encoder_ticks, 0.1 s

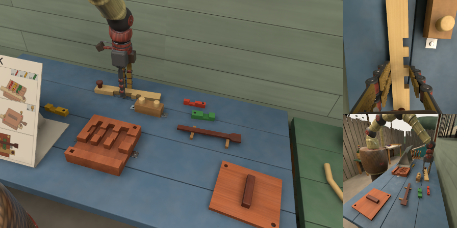R joints -20 57 16 65 0 42 80, 716 250 831, 0 0 -100, -87 -50 0, 38. Torso joints 310. Camera 160 -389 1450, 61 44 -66, 63 -77 7
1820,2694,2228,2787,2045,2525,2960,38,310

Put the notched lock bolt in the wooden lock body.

1819,2686,2227,2792,2044,2530,2942,26,310
